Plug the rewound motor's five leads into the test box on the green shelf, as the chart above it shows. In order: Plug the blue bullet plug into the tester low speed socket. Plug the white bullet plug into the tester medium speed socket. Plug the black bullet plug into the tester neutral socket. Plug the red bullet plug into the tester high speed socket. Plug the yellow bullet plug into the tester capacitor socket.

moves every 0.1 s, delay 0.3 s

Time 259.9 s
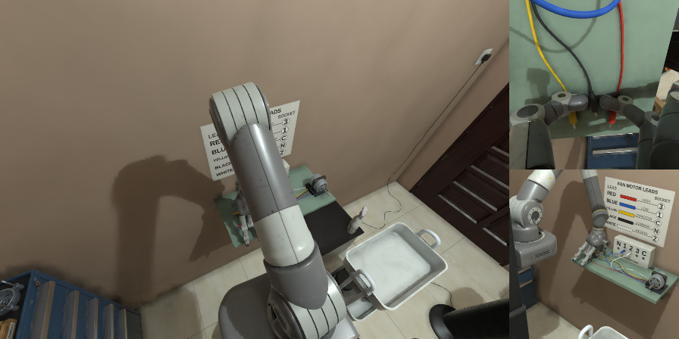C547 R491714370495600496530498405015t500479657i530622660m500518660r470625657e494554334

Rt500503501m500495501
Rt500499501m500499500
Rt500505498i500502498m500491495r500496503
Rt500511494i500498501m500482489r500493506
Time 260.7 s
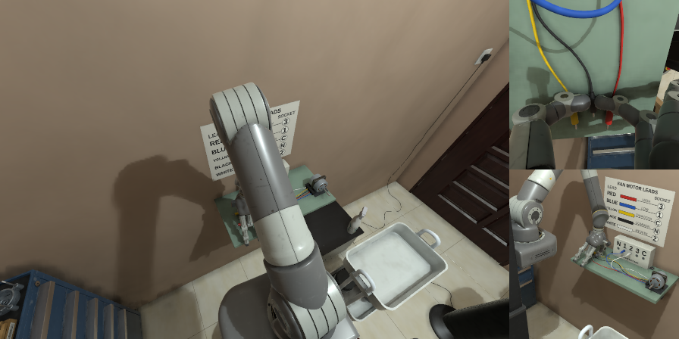C547 R491714370495600496530498405004t500483656i530617663m500510659r470621660e494554334

Ri500499501r500492505
Rt500514493r500492505
Rm500477486r500492505
hold
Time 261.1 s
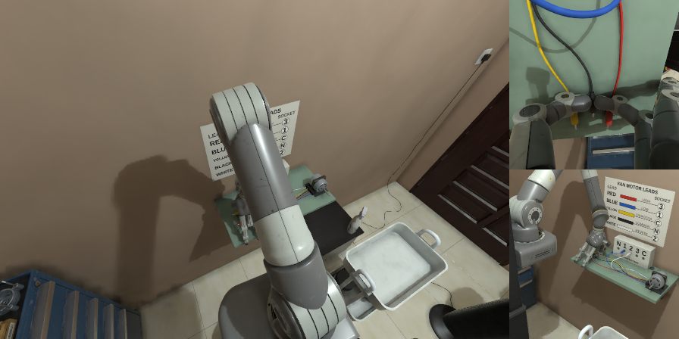C547 R491714370495600496530497405003t500484656i530609670m500510659r470613667e494554334

Ri500499500r500492505
R500501500
R500499500
R500495501t500515492i500495503m500477484r500492505
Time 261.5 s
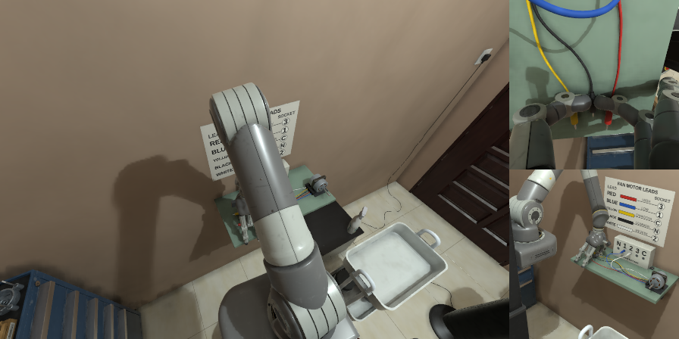C547 R491714370495600495530497405003t500484656i530608670m500510659r470611668e494554334

R500490501i500493504m500476484r500492505
R501483501501502500500t500515492r500492505
R503475501501504500500r500493503e505483483
R506472502502510499500i500497501e504481479
